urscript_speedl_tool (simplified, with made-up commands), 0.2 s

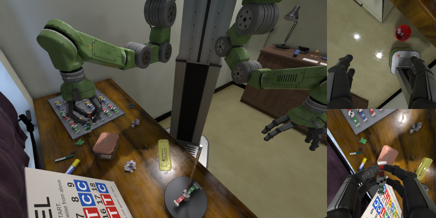R -252 360 393, 0 100 -2, 95 0 32, 5, tips 18 -10 146, 18 12 146, -18 16 146, -18 -18 146. L 479 422 365, 0 100 0, -96 0 27, 126, tips 18 74 147, 18 -74 147, -18 -74 147, -18 74 147. Base. Camera 579, 2 63 78, 100 -3 0

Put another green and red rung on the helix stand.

right: speedl(in_tool([-0.238, 0.131, -0.103, 0.01, -0.02, 0.39]), a=5)
right: rq_move(255)
right: set_thumb([0.000, 0.000, 0.000])
right: set_index([0.000, 0.000, 0.000])
right: set_middle([0.000, 0.000, 0.000])
right: set_ring([0.000, 0.000, 0.000])
left: speedl(in_tool([0.000, 0.000, 0.000, 0.00, 0.00, 0.00]), a=5)
left: rq_move(0)
left: set_thumb([0.000, 0.000, 0.000])
left: set_index([0.000, 0.000, 0.000])
left: set_middle([0.000, 0.000, 0.000])
left: set_ring([0.000, 0.000, 0.000])
set_base([0.000, 0.000, 0.00])
